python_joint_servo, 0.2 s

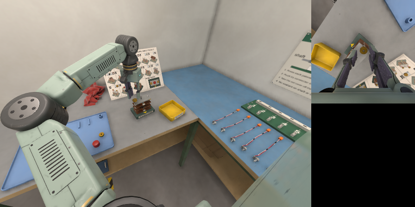R joints -23 105 77 87 75 103 161, 719 -206 946, 0 0 -100, 75 66 0, 34. Torso joints 581. Base. Camera 228 -44 1319, 65 -39 -65, -52 -86 0
arm.servo_j([-0.401, 1.833, 1.343, 1.527, 1.311, 1.806, 2.807])
arm.gripper.move(0.034)
torso.move(0.581)
base.move(0.000, 0.000, 0.000)

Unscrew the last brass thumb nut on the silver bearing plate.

arm.servo_j([-0.410, 1.813, 1.357, 1.554, 1.329, 1.783, 2.798])
